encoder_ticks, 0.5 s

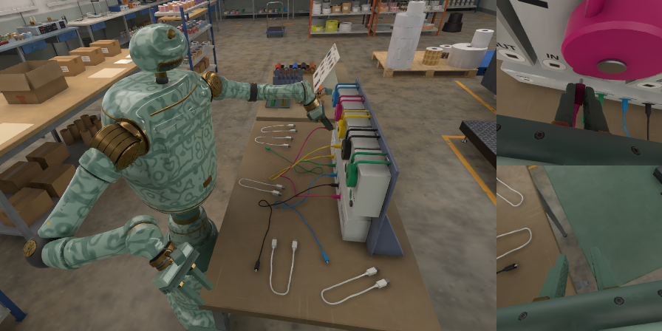R joints -28 48 26 139 64 -82 46, 369 -397 1022, 67 0 -75, 1 -100 1, 32. L joints 24 64 -13 110 72 -89 64, 513 462 1071, 61 16 -78, 24 -97 -1, 13. Torso joints 408. Base. Camera 652 -685 1674, -35 73 -58, 92 40 -5
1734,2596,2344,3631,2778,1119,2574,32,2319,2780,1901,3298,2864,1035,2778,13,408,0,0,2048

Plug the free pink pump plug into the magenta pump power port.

1734,2596,2344,3630,2777,1120,2573,32,2336,2766,1890,3288,2856,1027,2779,0,408,0,0,2048
